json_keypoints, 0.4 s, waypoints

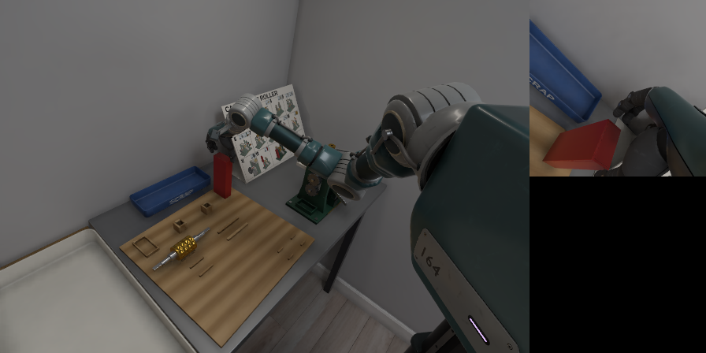R 320 -651 183, -14 -14 -98, 69 -73 0, 71, tips 15 3 125, 23 89 126, 6 89 125, -10 41 60, -22 40 55. Base. Camera 351 146 703, -18 -78 -60, -98 14 11
{"arm": {"points": [337.2, -633.8, 300.9, 288.6, -618.1, 183.2, 351.0, -684.0, 183.7], "thumb": [15.1, 3.4, 124.6], "index": [23.3, 89.0, 125.6], "middle": [5.9, 89.3, 125.3], "ring": [-9.8, 40.8, 60.2], "little": [-21.9, 40.3, 54.5]}, "base": [0.0, 0.0, 0.000]}

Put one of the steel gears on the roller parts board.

{"arm": {"points": [320.4, -593.1, 312.8, 252.2, -593.6, 204.5, 314.0, -657.4, 202.4], "thumb": [15.1, 4.1, 124.6], "index": [23.2, 88.1, 125.6], "middle": [5.8, 89.9, 125.3], "ring": [-9.8, 40.5, 65.5], "little": [-21.0, 39.4, 57.5]}, "base": [0.1, 0.2, 0.000]}
